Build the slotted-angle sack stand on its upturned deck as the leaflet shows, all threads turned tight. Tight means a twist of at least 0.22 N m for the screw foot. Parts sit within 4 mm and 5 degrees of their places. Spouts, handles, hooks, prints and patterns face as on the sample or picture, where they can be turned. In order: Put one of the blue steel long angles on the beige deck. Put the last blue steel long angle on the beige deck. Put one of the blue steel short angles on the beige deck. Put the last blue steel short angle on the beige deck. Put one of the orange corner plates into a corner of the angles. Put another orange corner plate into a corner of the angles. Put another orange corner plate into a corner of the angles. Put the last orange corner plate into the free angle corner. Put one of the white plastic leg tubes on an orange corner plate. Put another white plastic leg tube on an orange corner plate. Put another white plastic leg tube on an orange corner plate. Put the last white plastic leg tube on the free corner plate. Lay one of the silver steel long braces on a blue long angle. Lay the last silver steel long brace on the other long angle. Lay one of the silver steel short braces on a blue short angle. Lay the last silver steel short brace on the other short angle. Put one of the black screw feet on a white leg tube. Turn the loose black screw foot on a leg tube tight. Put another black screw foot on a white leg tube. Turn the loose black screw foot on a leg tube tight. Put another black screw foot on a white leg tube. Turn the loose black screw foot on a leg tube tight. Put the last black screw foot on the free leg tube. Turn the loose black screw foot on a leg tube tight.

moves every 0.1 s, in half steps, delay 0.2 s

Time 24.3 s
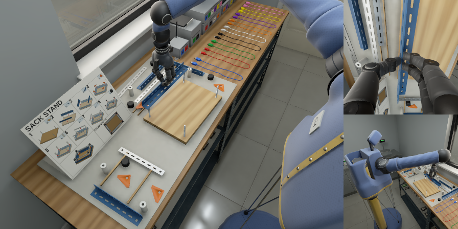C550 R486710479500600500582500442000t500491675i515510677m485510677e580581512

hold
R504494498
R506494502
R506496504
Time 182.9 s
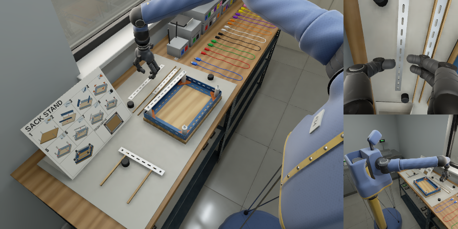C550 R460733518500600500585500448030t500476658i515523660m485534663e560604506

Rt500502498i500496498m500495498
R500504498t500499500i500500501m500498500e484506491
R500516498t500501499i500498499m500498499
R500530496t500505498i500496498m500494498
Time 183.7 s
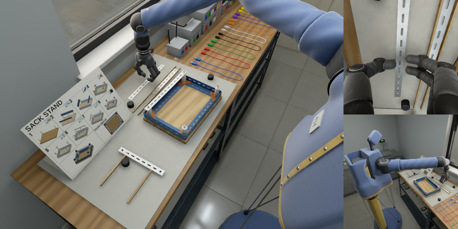C550 R459740518500600500585500448021t500478657i515520658m485523659e558607505

R502514498
R502504498
hold
hold
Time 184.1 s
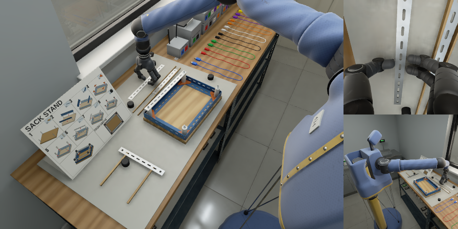C550 R459747518500600500585500448026t500475658i515523660m485524660e557611505

hold
R502500498
R502504498
R502496498
Ri500500501
hold
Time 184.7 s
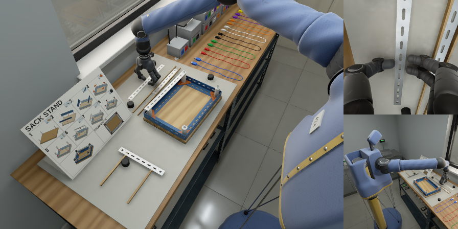C550 R459747518500600500585500448026t500475658i515523659m485524659e557611505

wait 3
Rt500504500i500496500m500496500
Rt500505500i500495500
Ri500495500m500495500
Rt500498500i500495500m500495500
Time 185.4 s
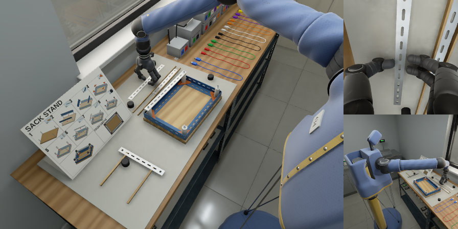C550 R460747518500600500585500448025t500476659i515523660m485523660e557611505

Ri500499500m500495500
R500500498t500502498i500498499m500498499
hold
R500498498t500505499i500497499m500499499
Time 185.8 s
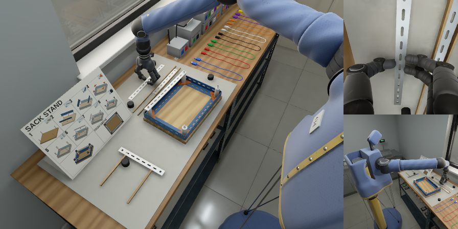C550 R460747518500600500585500448018t500478659i515518660m485518660e557611505

Rm500497499
hold
R502498496t500505498i500495498m500496498
Rt500506497m500495498
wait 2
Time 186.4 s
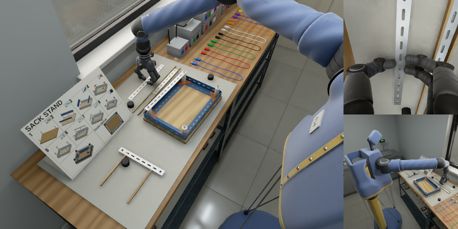C550 R459747518500600500585500448018t500478659i515518660m485518660e557611505

Rt500507497i500494498m500494498
hold
Rt500508496i500493497m500493497
hold
Rt500509495i500492496
hold
Rt500510495m500492496
hold
R502496498t500511495i500491496m500491496
R502486498t500512494
R502468496
R502438496t500514493i500489495m500489495
R504412494
R511402487t500514491i500488494m500488494
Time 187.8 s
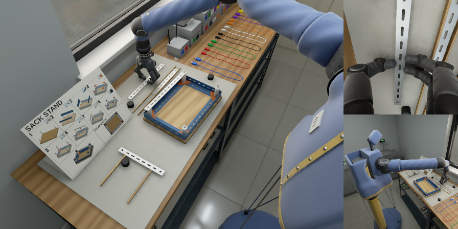C550 R459746518500600500585500448017t500478659i515518660m485518660e558610505

R521402475
R541420458t500516490e539462516
R560442439498502498500e553466521
R579464422
